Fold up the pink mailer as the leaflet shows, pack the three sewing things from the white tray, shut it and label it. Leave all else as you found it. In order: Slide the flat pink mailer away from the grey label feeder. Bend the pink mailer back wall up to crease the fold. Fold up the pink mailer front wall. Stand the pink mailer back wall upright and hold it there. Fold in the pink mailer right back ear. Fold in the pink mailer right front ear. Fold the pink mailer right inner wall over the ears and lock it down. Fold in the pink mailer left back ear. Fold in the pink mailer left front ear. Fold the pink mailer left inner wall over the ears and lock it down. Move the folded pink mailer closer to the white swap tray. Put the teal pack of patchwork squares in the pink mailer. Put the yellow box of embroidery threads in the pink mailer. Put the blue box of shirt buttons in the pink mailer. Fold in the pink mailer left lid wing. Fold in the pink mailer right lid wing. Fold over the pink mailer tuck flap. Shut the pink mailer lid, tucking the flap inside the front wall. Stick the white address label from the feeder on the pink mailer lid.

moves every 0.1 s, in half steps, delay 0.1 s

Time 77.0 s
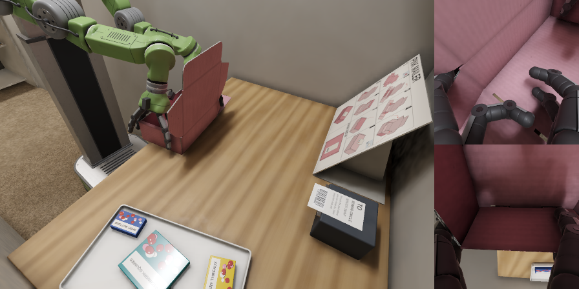C543 R452617390482595476589506455126t518425646i518575646m482576646r482426646e392542428 L492618431526561425403517481088t518537640i518433645m482522598r482548646e410566515

R495508496505502506500t500502501m500499500
R495510496505502506500
R495510496505502506500i500497501
R497508498504502508500
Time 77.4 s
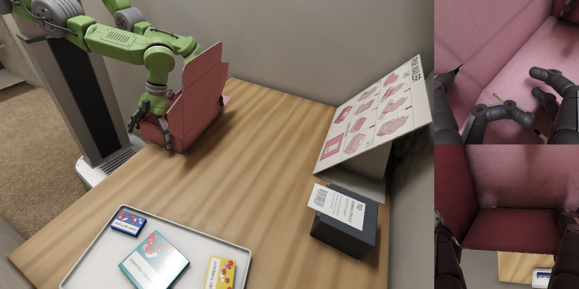C543 R451618390480596481589509455126t518425646i518576646m482574646r482426646e393540427 L492618431526561425403517481088t518537640i518433645m482522598r482548646e410566515

R497508498504502508500t500503501i500496502
Rm500499500
Ri500496502
Ri500495502
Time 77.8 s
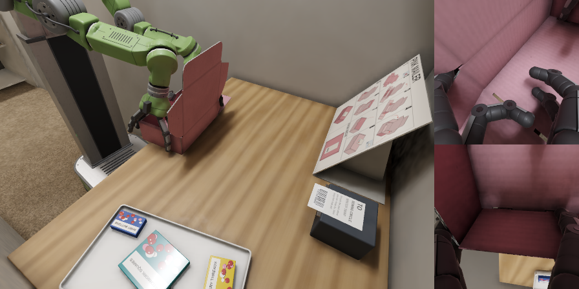C543 R451618390477596483588513455126t518426646i518575646m482574646r482426646e396538425 L492618431526561425403517481088t518537640i518433645m482522598r482548646e410566515

hold
R498504496498500499500
R504498495492500494500m500501500
R507490497487502491500t500503501
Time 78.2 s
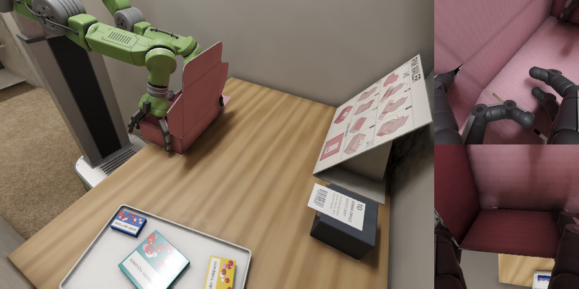C543 R451618390479596482589511455126t518426646i518574647m482573647r482426646e395538426 L492618431526561425403517481088t518537640i518433645m482522598r482548646e410566515

R506484499480502490500i500497501
R507478500475500497500i500499500
R507472500471502506500i500501499
R509472501469502512500i500502499
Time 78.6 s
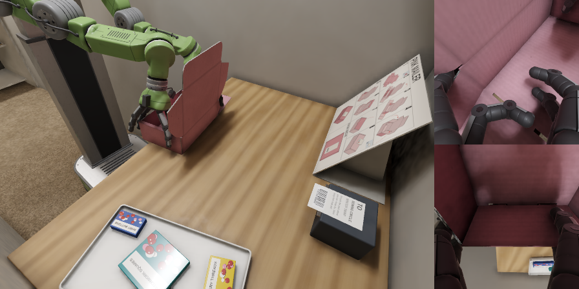C543 R453614390483593468589501455126t518427647i518569648m482574647r482426646e391542430 L492618431526561425403517481088t518537640i518433645m482522598r482548646e410566515

R506482502469502515500i500503499
R504490501475502511500t500500501i500504499
R501494498485502507500
R500498497i500504498
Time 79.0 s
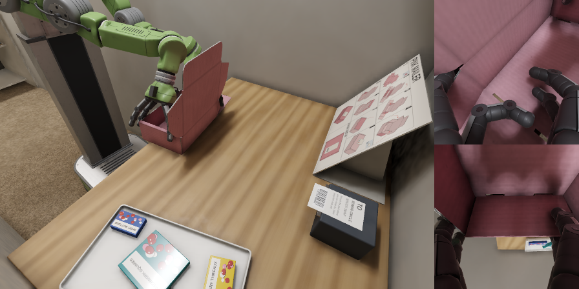C543 R454611390475583451589500455126t518426647i518572647m482574647r482426646e396540435 L492618431526561425403517481088t518537640i518433645m482522598r482548646e410566515

hold
hold
Rm500499499
Rm500487504
Rt500502500i500501500m500482505
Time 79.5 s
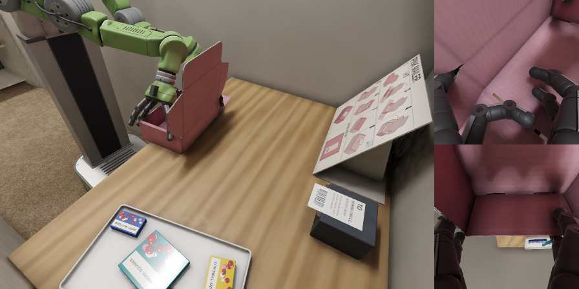C543 R454611390474583450589501455126t518426647i518574646m482574647r482426646e397539435 L492618431526561425403517481088t518537640i518433645m482522598r482548646e410566515

Rm500482504
Rm500481503
Rm500481502
Rm500481500
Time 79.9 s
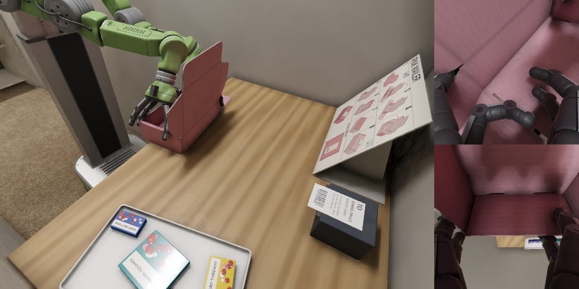C543 R454611390474583450589500455126t518427647i518573647m482553651r482426646e397539435 L492618431526561425403517481088t518537640i518433645m482522598r482548646e410566515

Rm500481499
Rm500482498
Rm500482497
Rm500482496
